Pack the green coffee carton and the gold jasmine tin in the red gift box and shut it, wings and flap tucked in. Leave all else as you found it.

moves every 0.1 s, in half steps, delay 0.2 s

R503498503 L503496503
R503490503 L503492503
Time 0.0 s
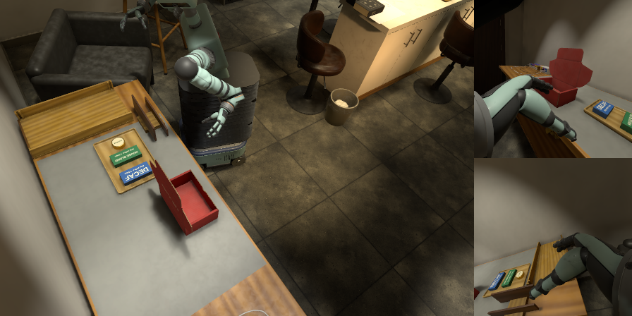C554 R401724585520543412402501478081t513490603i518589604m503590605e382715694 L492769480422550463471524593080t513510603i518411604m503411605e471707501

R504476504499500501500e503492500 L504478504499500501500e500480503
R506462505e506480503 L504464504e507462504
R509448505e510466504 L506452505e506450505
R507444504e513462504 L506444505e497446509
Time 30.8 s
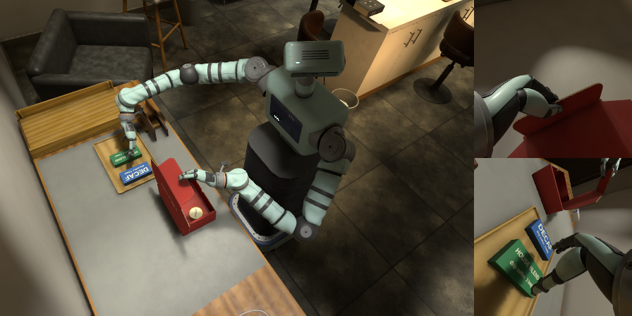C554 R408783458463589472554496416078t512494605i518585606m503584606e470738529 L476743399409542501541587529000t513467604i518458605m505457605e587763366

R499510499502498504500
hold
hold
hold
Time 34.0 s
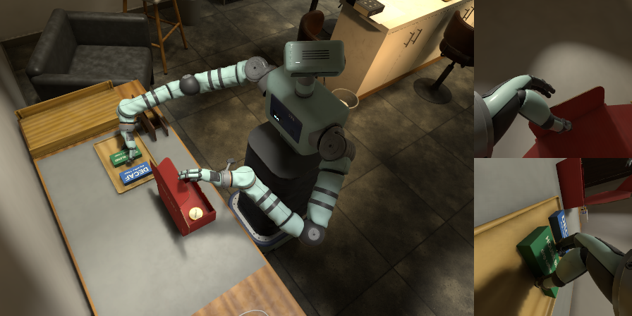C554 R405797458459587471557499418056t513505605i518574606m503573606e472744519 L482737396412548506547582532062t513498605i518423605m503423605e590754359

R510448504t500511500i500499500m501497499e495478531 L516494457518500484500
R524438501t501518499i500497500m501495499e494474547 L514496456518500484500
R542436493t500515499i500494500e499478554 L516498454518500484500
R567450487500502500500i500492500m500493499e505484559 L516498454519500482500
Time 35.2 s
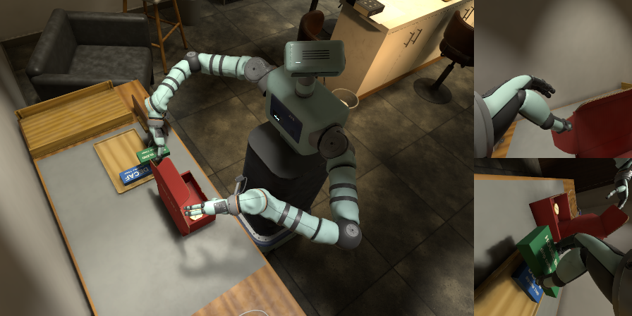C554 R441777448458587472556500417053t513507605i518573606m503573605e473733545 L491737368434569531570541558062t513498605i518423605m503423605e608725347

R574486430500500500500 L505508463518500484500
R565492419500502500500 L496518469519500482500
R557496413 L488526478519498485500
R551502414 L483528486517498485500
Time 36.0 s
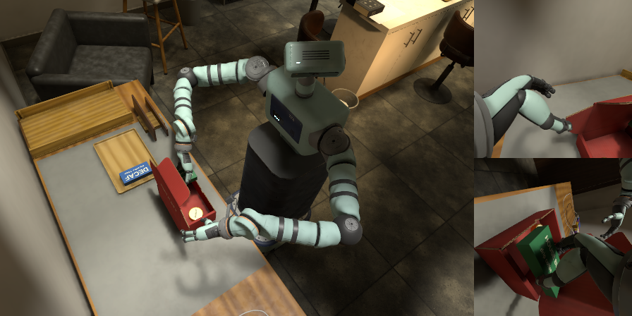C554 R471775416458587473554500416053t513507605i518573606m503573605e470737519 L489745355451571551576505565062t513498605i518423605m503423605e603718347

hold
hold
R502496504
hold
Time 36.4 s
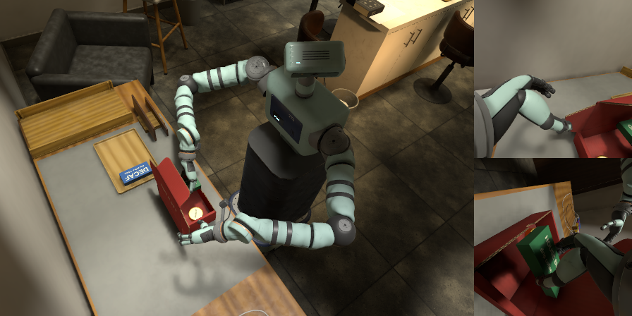C554 R475776410458587473554500416053t513507605i518573606m503573605e470739513 L487749355454570554576500565062t513498605i518423605m503423605e600719348

hold
R500498503 L500498503
R499498504 L499498504
hold
R500496503t501513499 L502496504
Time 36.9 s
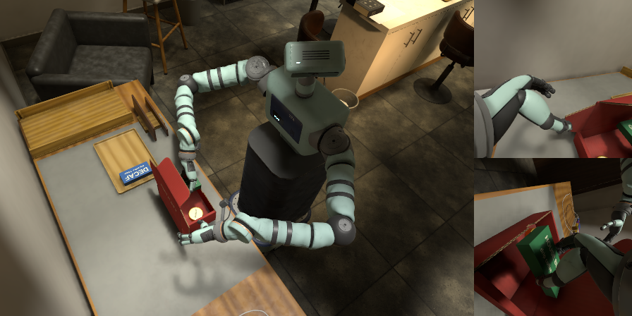C554 R475776410458587473554500416053t513507605i518573606m503573605e470739513 L487749355454570554576500565062t513498605i518423605m503423605e600719348

hold
hold
R494518500500498500500
R487542499
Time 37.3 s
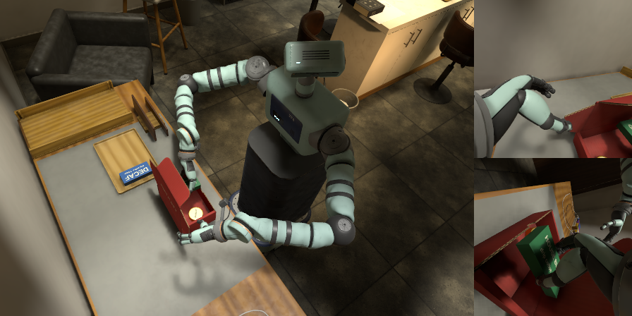C554 R474776411458587473554500416053t513507605i518573606m503573605e470739514 L487749355454570554576500565062t513498605i518423605m503423605e600719348

R490556499500498500500
R496562502
R499556501
R501546501
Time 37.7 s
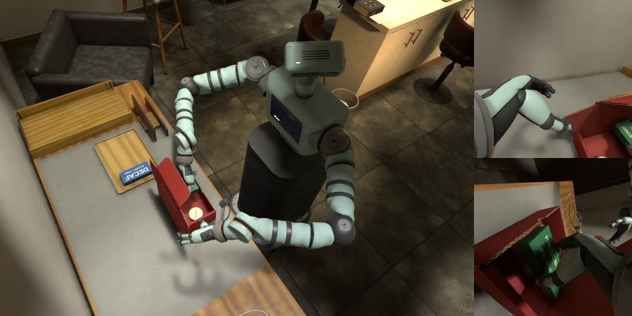C554 R472785410459587472556500417053t514507605i518573606m503573605e472743513 L487749355454570554576500565062t513498605i518423605m503423605e600719348

R503534503
R502526504
R500512503
hold
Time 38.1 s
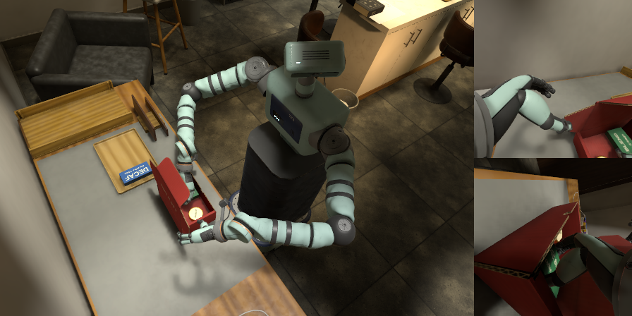C554 R472796410459587472556500417053t514507605i518573606m503573605e474749513 L487749355454570554576500565062t513498605i518423605m503423605e600719348

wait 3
Rt500507500i500496500m500497500
R501496501t499500500i500499500m500499500
Rt500499500i500501500m500501500
Rt500499500i500502500m500502500
R503494503t500499500i500503500m500503500
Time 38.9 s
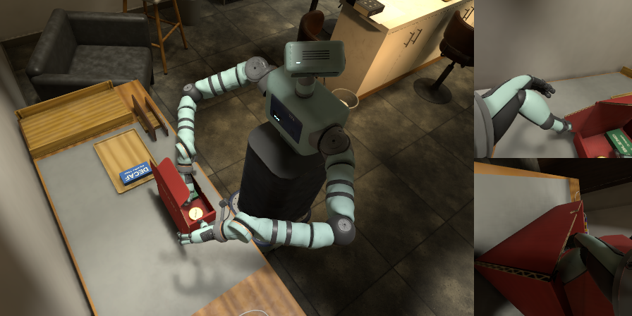C554 R472798410459587472556500417055t513506605i518573606m503573605e475750513 L487749355454570554576500565062t513498605i518423605m503423605e600719348

R503490503t500498500i500503500m500503500
R503472503t500494500i500505500m500505500
R502450504499500499500
R499428510498504496500t499496500i500502500
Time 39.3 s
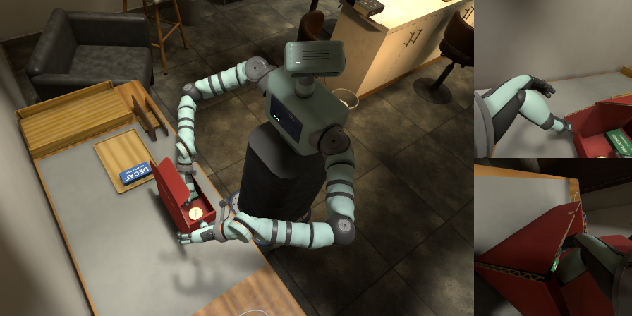C554 R472796410459587472556500417060t513504605i518576606m503576605e475750513 L487749355454570554576500565062t513498605i518423605m503423605e600719348

R498416517498510490500
R492430526497518483500
R485452533494522478500
R483462536492524476500
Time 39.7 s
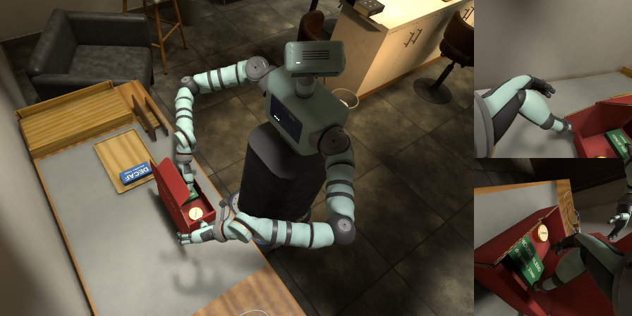C554 R472781413462588473551496414068t513499605i518579606m503579605e471742515 L487749355454570554576500565062t513498605i518423605m503423605e600719348

R483464536494526475500
R484466534494526475500
R484466534494524475500
R481466535494524475500
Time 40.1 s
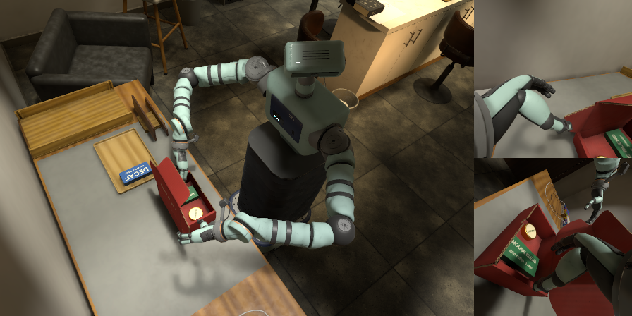C554 R468773420474593474532483407068t513499605i518579606m503580605e470739524 L487749355454570554576500565062t513498605i518423605m503423605e600719348

R477466533494526478500
R474464531494526478500
R471466531494524475500
R468466531494524475500
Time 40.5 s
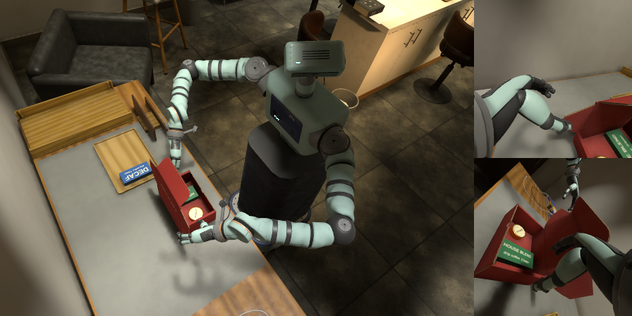C554 R464766427486595473509474404068t513499605i518579606m503580605e470735533 L487749355454570554576500565062t513498605i518423605m503423605e600719348

R468464528492524476500
R468464528494526478500
R467464529495526476500
R468466528494524475500
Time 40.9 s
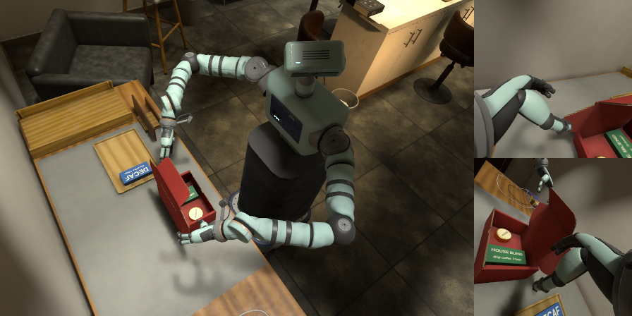C554 R457759433499595469485469406068t513499605i518579606m503580605e471731540 L487749355454570554576500565062t513498605i518423605m503423605e600719348

R468466525492524476500
R468468519494526478500
R469470515495526476500
R473474508494524475500
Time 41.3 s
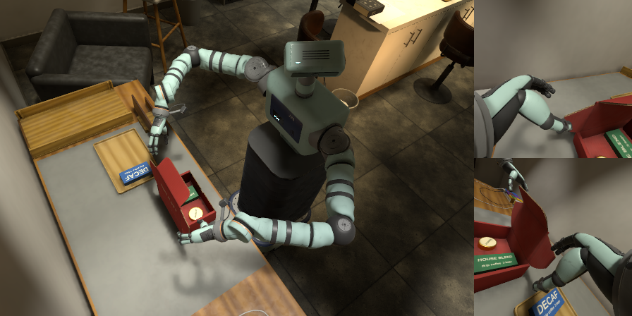C554 R450752439511592463462470413068t513499605i518579606m503580605e472727546 L487749355454570554576500565062t513498605i518423605m503423605e600719348

R475476501492524476500
R473478497494526478500
R474480492494526478500
R476482491494524478500
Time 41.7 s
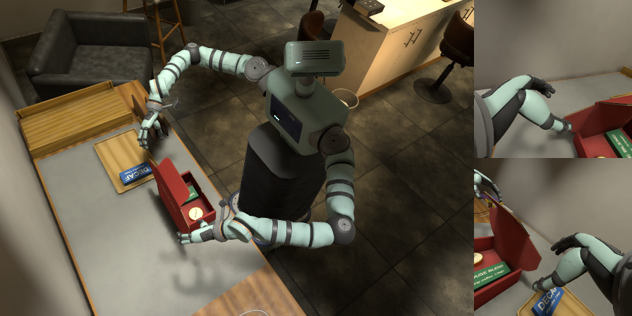C554 R444746440520587456441475424068t513499605i518579606m503580605e472724547 L487749355454570554576500565062t513498605i518423605m503423605e600719348

R479484494494522478500
R483486495495518482500
R490488496497512489500
R497494497498506496500
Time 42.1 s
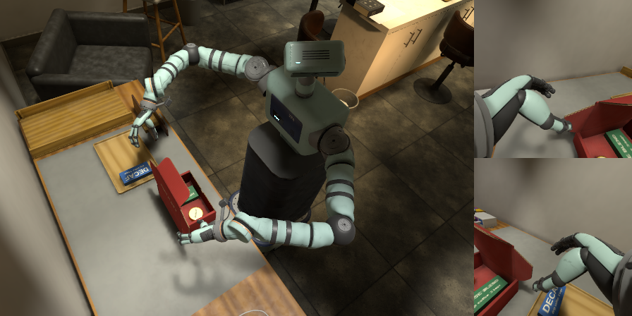C554 R438743438527581448424484437068t513499605i518579606m503580605e471723544 L487749355454570554576500565062t513498605i518423605m503423605e600719348

R500496500
hold
hold
hold
hold
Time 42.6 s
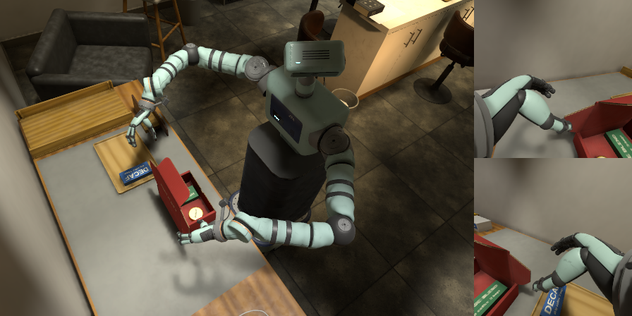C554 R437742437527580446421486440068t513499605i518579606m503580605e471722543 L487749355454570554576500565062t513498605i518423605m503423605e600719348

hold
R504498501
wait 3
R504502496498506496500t500504500i500497500m500495500 L500500506t500496500i500505500m500505500
R504506490498510490500 L497506509
R505510486497512489500m500495500 L496508510t500496500i500505500m500505500
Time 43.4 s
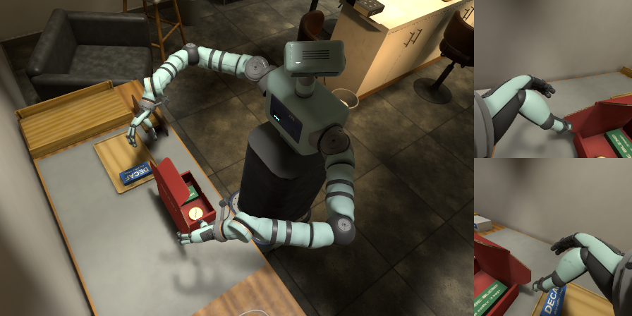C554 R437742437527580446421486440068t513499605i518579606m503580605e471722543 L487749355454570554576500565062t513498605i518423605m503423605e600719348

R504514484495514487500t500503500i500497500m500495500 L496508510499498501500t500496500i500505500m500505500
R505516483497514486500t500503500m500495500 L496506510t500496500i500505500m500505500
R508516483497514486500t500503500i500497500m500495500 L496506510t500496500i500505500m500505500
R508516483497514489500t500503500i500497500m500495500 L496508510t500496500i500505500m500505500
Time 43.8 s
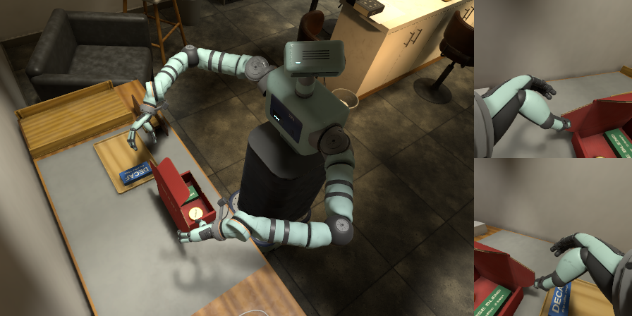C554 R438745434529576441415492448060t513503605i518576606m503574605e471723541 L486751357453570553575500566052t513494605i518429605m503429605e599720348

R509516481495512490500t500503500m500495500 L498508511t500496500i500505500m500505500
R511516483497506494500t500503500i500497500m500495500 L498508511t500496500i500505500m500505500
R514516485500502497500t500503500i500497500m500495500 L496508510t500496500i500505500m500505500
R514518485t500504500m500495500 L496508510t500496500i500505500m500505500
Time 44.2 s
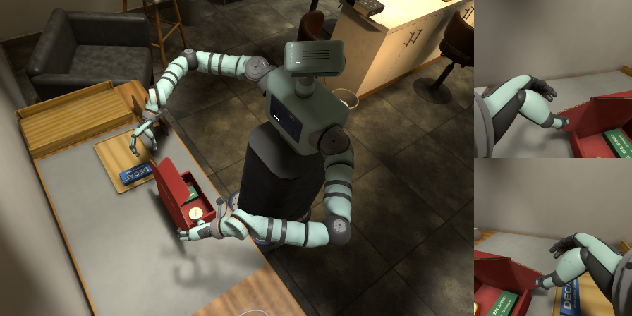C554 R439749429530571436410499457051t513506605i518572606m503568605e470726538 L485753359453570553575501566041t513489605i518435605m503435605e598722348

R512518487i500497500m500495500 L498508511t500496500i500505500m500505500
R512516487t500504500i500496500m500495500 L498508511t500495500i500505500m500505500
R514514485t500504500m500495500 L496506510t500495500i500505500m500505500
R512514487499502501500t500504500i500495500m500495500 L496506510t500495500i500505500m500505500
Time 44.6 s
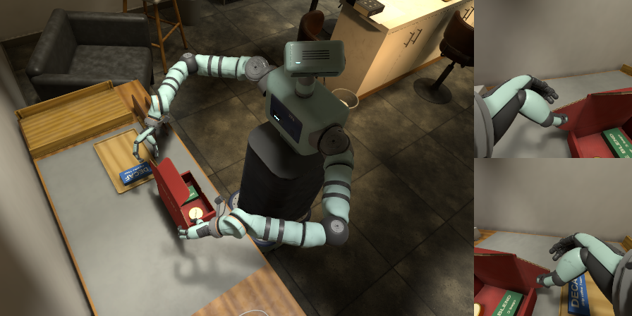C554 R441754426530571436410500457043t513510605i518569606m503562605e470729536 L483756361453570553575501566031t513485605i518441605m503441605e596723348

R511512488t500505500i500494500m500495500 L497506509t500495500i500505500m500505500
R508506494t500505500i500494500m500494500 Lt500495500i500505500m500505500
Rt500505500i500493500m500494500 L502498504t500494500i500505500m500505500
Rt500505500i500493500m500494500 Lt500495500i500505500m500506500
